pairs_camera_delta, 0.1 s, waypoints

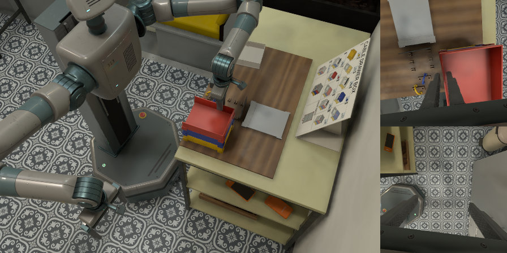R -262 300 1199, 4 49 87, -52 75 -40, 128. L 129 -89 1517, 5 49 87, -39 81 -44, 17. Base. Camera 1439, -4 -49 -87

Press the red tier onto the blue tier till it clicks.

R: position x=+0 y=-1 z=+0 rotation rx=-0.1 ry=+0.0 rz=+0.0 | L: position x=-7 y=-13 z=-37 rotation rx=+0.0 ry=+0.1 rz=-0.1 | base forward=+0 left=+0 turn_left=+0.0
